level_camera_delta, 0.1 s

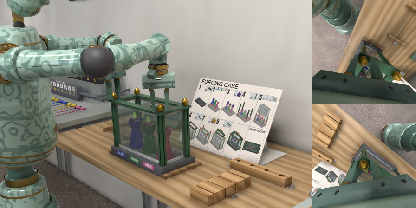R -3 352 1341, 0 100 0, -100 0 3, 34. L -186 352 1569, 0 100 1, 60 0 80, 34. Base. Camera 600, -1 24 97, 100 5 0

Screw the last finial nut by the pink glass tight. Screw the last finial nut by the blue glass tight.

R500500500500448500500 L500499500501448500500 B500500500
